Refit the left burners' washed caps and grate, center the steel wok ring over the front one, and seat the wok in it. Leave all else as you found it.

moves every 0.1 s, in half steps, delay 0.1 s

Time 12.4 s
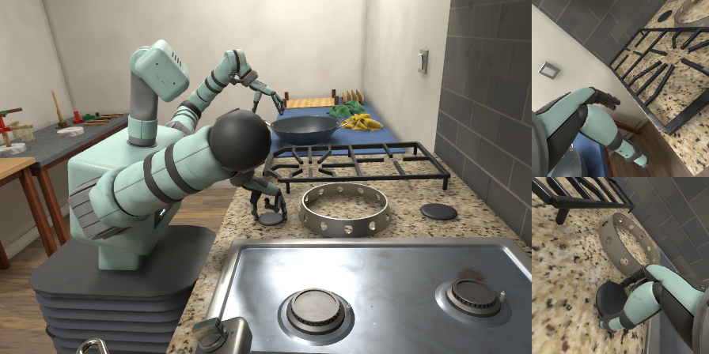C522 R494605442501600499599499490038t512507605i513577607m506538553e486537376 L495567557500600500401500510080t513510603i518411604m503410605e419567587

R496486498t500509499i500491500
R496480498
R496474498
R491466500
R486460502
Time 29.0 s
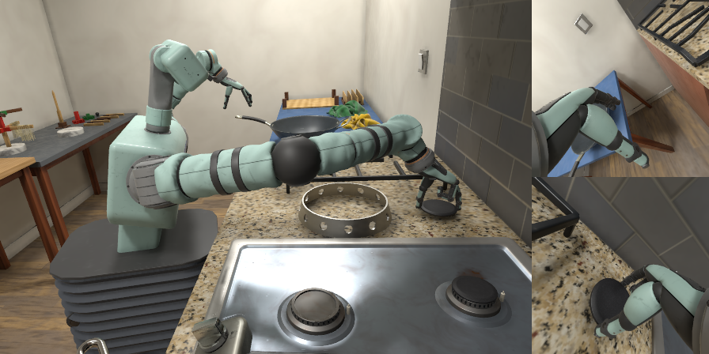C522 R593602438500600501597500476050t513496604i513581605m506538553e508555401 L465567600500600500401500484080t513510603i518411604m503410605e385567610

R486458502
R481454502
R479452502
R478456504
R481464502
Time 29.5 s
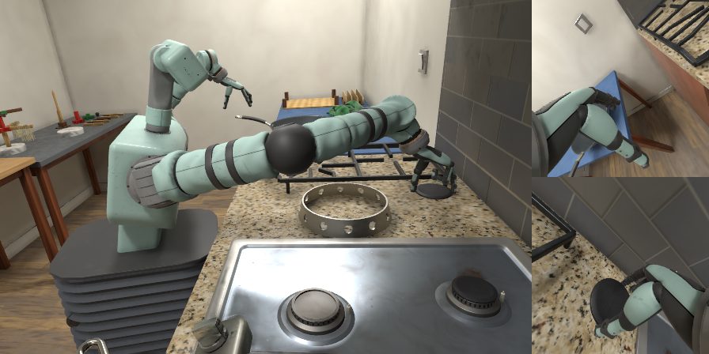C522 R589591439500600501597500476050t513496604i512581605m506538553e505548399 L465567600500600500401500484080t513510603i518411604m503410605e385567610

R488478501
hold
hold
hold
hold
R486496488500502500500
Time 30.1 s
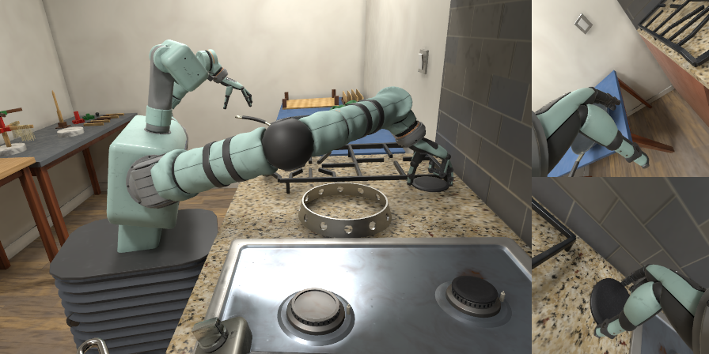C522 R588588439500600501597500476050t513496604i512581605m506538553e504547399 L466567600500600500401500484080t513510603i518411604m503410605e385567610

R473496475500504500500
R456496455500504500500
R441496440500506500500
R434496432500508500500
R429498428499510502500
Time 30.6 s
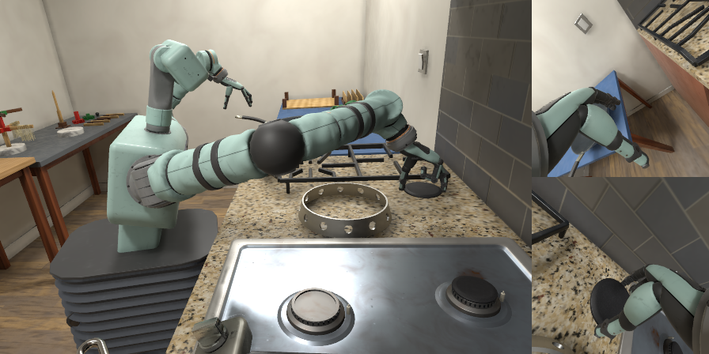C522 R577588429501600501596499472050t513496604i512581605m506538553e495544383 L465567600500600500401500484080t513510603i518411604m503410605e385567610

R428498427499510502500
R428496429501508503500
R428496429501508503500
R428496427499508502500
R428496427499508502500
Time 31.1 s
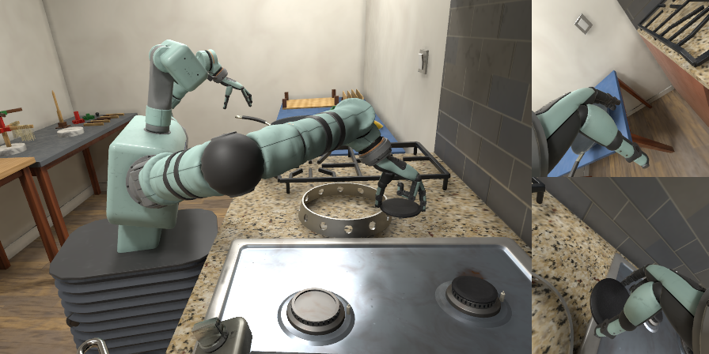C522 R558588409501600501593499464050t513496604i512581605m506538553e477544365 L465567600500600500401500484080t513510603i518411604m503410605e385567610

R429498428499510502500
R428498429499510502500
R428498429499508502500
R428496427499508502500
R428496427499508502500
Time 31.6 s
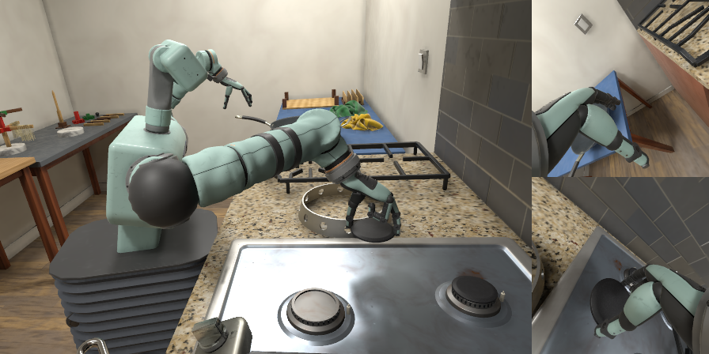C522 R539588389501600500590499457050t513496604i512581605m506538553e454549353 L465567600500600500401500484080t513510603i518411604m503410605e385567610

R428496429501508503500
R428498429501510503500
R430504430499510502500e414528492
R435512435500508500500e420532497
R443524444500508500500
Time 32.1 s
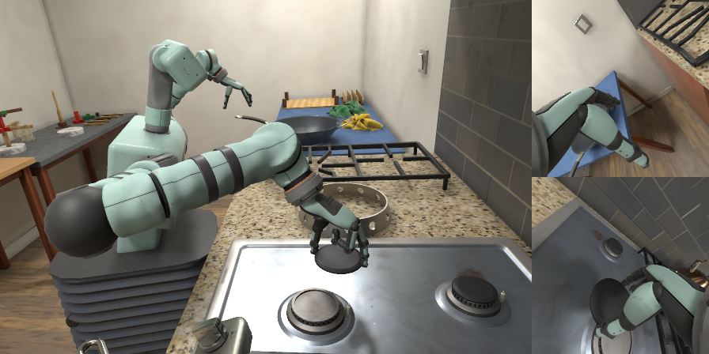C522 R520590370500600500586500449050t513496604i512581605m506538553e429556350 L465567600500600500401500484080t513510603i518411604m503410605e385567610

R454530454499506502500
R470524471499504502500
R485512486
R494502495
hold
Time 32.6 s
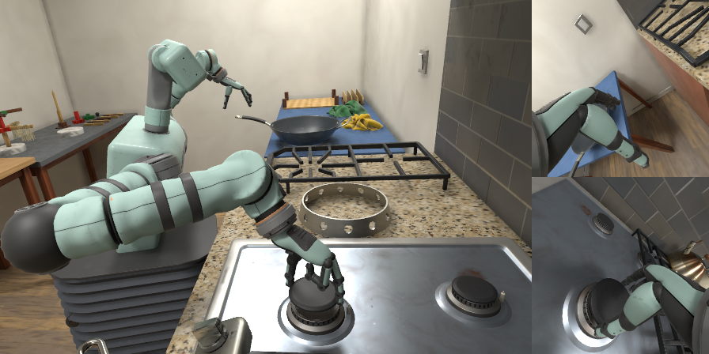C522 R511596361500600500584500446050t513496604i512581605m506538553e420558351 L465567600500600500401500484080t513510603i518411604m503410605e385567610

hold
hold
hold
R497496501
R498496504
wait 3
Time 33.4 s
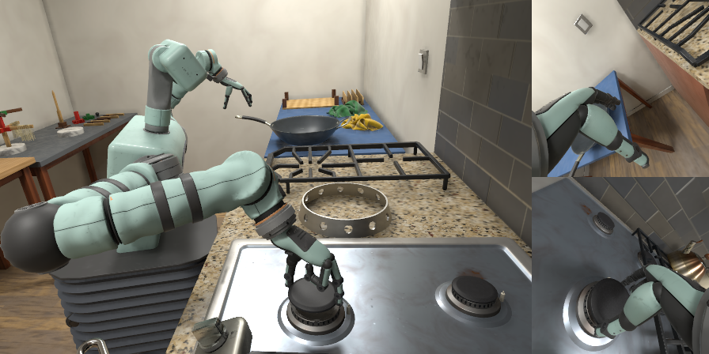C522 R511596362500600500584500446050t513496604i512581605m506538553e420558351 L465567600500600500401500484080t513510603i518411604m503410605e385567610

R498500499
R499506497
R499510497
R500512500
R500510500
R500506500
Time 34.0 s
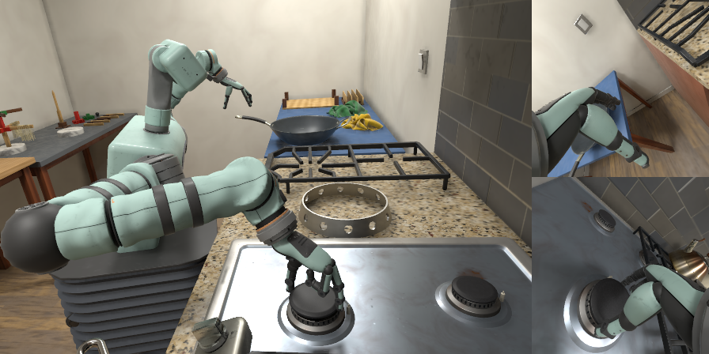C522 R512599361500600500584500446050t513496604i512581605m506538553e420558351 L465567600500600500401500484080t513510603i518411604m503410605e385567610

R500502500
R501498503
R498498504
R494498503
R493496501
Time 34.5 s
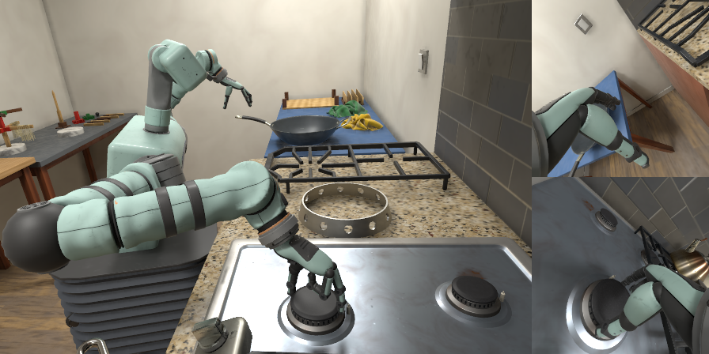C522 R512600362500600500584500446050t512497604i512582605m506538553e420558351 L465567600500600500401500484080t513510603i518411604m503410605e385567610

R492496498e496508500
R493496496
R496496495
R500496496t499515501i501483501
R502498496
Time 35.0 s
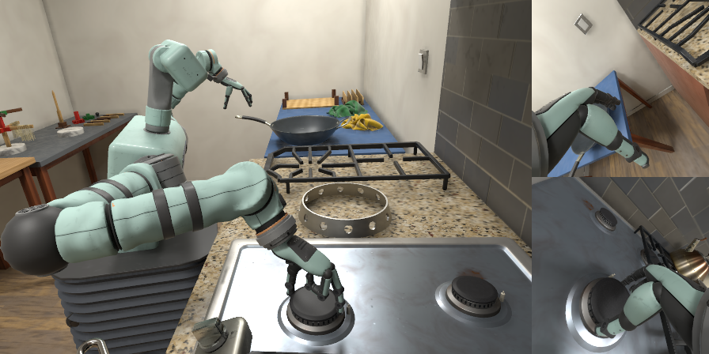C522 R511600361500600500584500446050t513497604i513582605m506538553e420559351 L465567600500600500401500484080t513510603i518411604m503410605e385567610

R503498499
hold
R499496502
R496496503
hold
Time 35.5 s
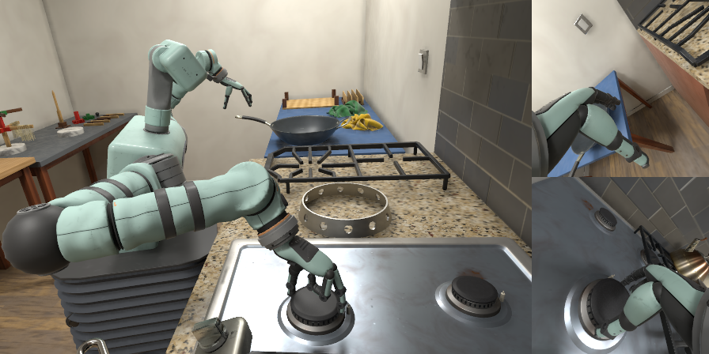C522 R512600361500600500584500446051t512496604i513581605m506538553e420559351 L465567600500600500401500484080t513510603i518411604m503410605e385567610

R496496500
hold
Rt501517501
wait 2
Rt501508501i500492501
Rt500499500i500499500
Ri500501500
Rt500498500i500501500
